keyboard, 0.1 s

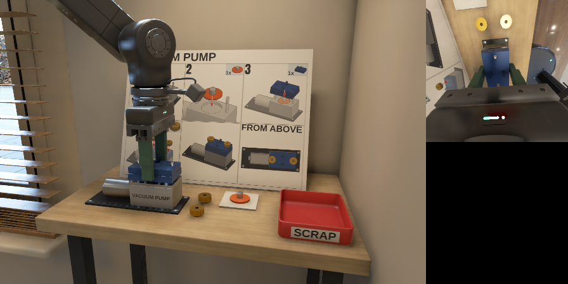R -110 200 562, 0 100 0, -23 0 -97, 53. Camera 273, 0 26 97, 100 0 0

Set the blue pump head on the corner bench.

> r12 s1 x10
